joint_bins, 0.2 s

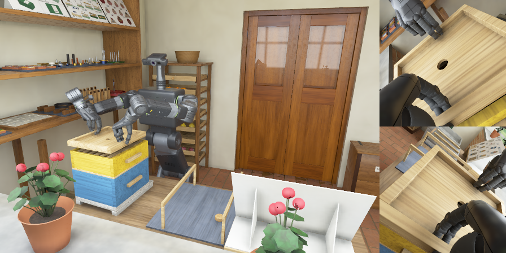R joints 77 28 -47 75 96 -96 -44, 514 -122 345, 0 0 -100, 0 100 0, 12, tips 15 31 124, 25 58 125, 7 58 124, -10 43 56, -22 41 51. L joints 93 24 -73 52 113 -88 -60, 576 119 346, 0 0 -100, 0 100 0, 12, tips 15 -33 124, 24 -60 126, 7 -60 125, -10 -43 56, -22 -42 51. Torso joints 382. Base. Camera 1600 918 785, -88 -39 -27, -41 91 1

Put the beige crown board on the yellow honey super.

128 128 128 128 128 128 128 0 129 128 128 128 128 128 128 128 128 128 128 128 128 128 128 128 128 128 128 128 128 128 0 128 128 128 128 128 128 128 128 128 128 128 128 128 128 128 128 128 128 128
